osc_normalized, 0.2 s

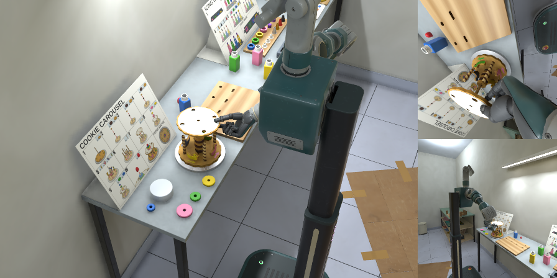R 354 -171 172, 87 47 11, 9 6 -99, 0, tips 16 36 124, 17 53 125, 7 45 63, -10 43 56, -22 42 51. Base. Camera -202 1114 1530, 29 -63 -72, -92 -40 -2

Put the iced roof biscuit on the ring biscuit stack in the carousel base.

[0.003, -0.005, -0.005, -0.003, -0.009, -0.014, 1.00, 0.000, 0.000, 0.000, 0.000, 0.000, 0.000, 0.000, 0.000, 0.000, 0.000, 0.000, 0.000, 0.000, 0.000, 0.000, 0.000, 0.000, 0.000]
